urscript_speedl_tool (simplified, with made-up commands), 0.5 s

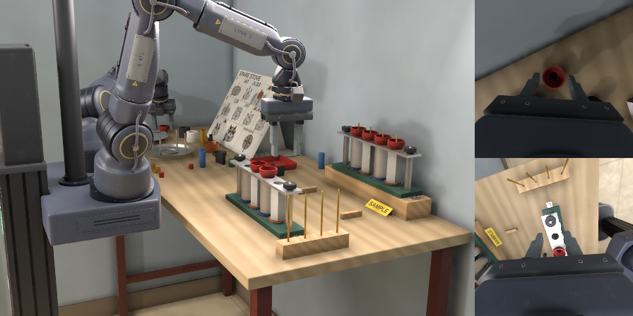R 113 343 1347, 0 100 0, -97 0 -26, 44. L -305 519 2434, 4 94 34, 100 -1 -9, 57. Base. Camera 549, 0 26 97, 100 0 0

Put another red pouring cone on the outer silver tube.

right: speedl(in_tool([0.000, 0.000, 0.000, 0.00, 0.00, 0.00]), a=5)
right: rq_move(154)
left: speedl(in_tool([0.000, 0.000, 0.001, 0.00, 0.00, 0.01]), a=5)
left: rq_move(175)
set_base([0.000, 0.000, 0.000])
